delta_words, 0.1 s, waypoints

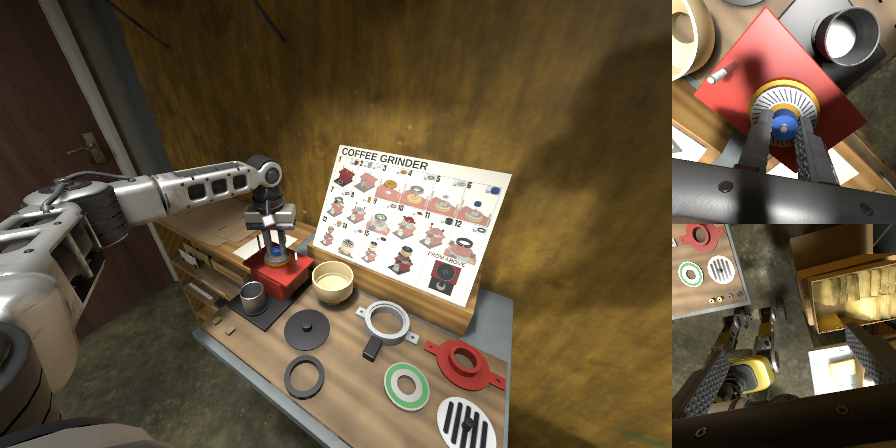R 372 8 -5, 0 100 0, 86 0 -51, 110. L -153 401 505, 0 100 0, -100 0 0, 22. Base. Camera 549, 0 54 84, 100 0 0

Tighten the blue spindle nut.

R up 1 near 1 L up 1 cw 28 close 8 B500500500
